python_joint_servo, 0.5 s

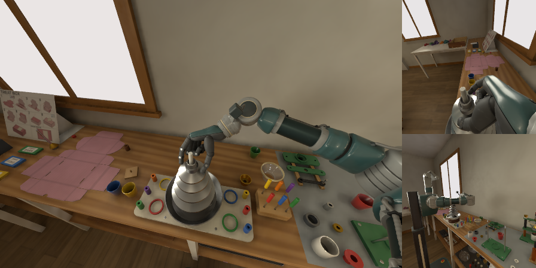R joints 89 32 -84 103 134 -61 -1, 365 100 272, -67 16 -72, 22 98 1, 38, tips 15 10 124, 16 82 126, 7 44 68, -10 41 59, -21 40 54. Torso joints 676. Base. Camera 136 17 606, 73 18 -66, 23 -97 0
arm.servo_j([1.546, 0.558, -1.462, 1.803, 2.346, -1.060, -0.019])
arm.gripper.move(0.038)
arm.move_thumb(0.015, 0.010, 0.124)
arm.move_index(0.016, 0.082, 0.126)
arm.move_middle(0.007, 0.044, 0.068)
arm.move_ring(-0.010, 0.041, 0.059)
arm.move_little(-0.021, 0.040, 0.054)
torso.move(0.676)
base.move(0.000, 0.000, 0.000)

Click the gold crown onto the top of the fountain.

arm.servo_j([1.555, 0.554, -1.449, 1.777, 2.358, -1.086, -0.024])
arm.gripper.move(0.043)
arm.move_thumb(0.016, 0.007, 0.124)
arm.move_index(0.016, 0.086, 0.125)
arm.move_middle(0.007, 0.044, 0.074)
arm.move_ring(-0.010, 0.040, 0.066)
arm.move_little(-0.021, 0.039, 0.058)
